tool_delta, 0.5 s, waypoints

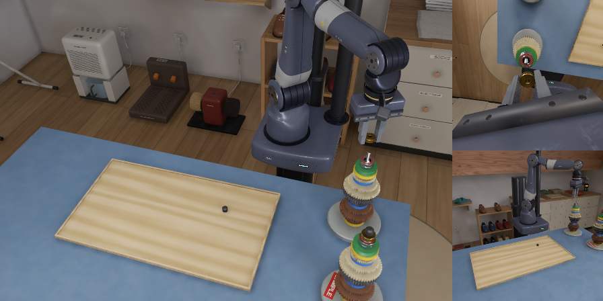R 309 703 785, 1 100 -1, -99 1 -12, 28. Base. Camera 1017, -4 68 73, 100 6 0

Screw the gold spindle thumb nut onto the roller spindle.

R511502506499500500473 B500500500
